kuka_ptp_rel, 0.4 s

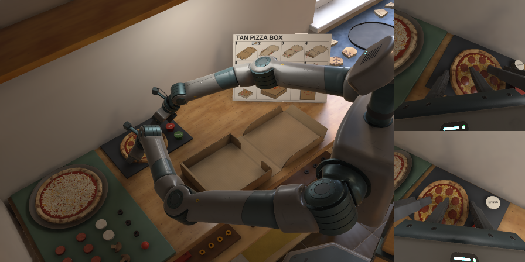R joints 78 8 -97 43 -102 39 39, 914 -27 40, 54 26 -80, 13 -96 -23, 65. L joints 65 15 -66 59 -140 59 57, 896 109 39, 59 -10 -80, 14 -96 23, 65. Torso joints 715. Base. Camera -31 844 1279, 44 -55 -71, -83 -55 -9

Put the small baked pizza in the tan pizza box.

R: PTP_REL {A1 0.88, A2 0.53, A3 -0.03, A4 1.31, A5 -0.16, A6 0.76, A7 0.84}
R: GRIP(64.0)
L: PTP_REL {A1 0.53, A2 0.39, A3 0.17, A4 1.17, A5 0.23, A6 1.15, A7 0.27}
L: GRIP(63.6)
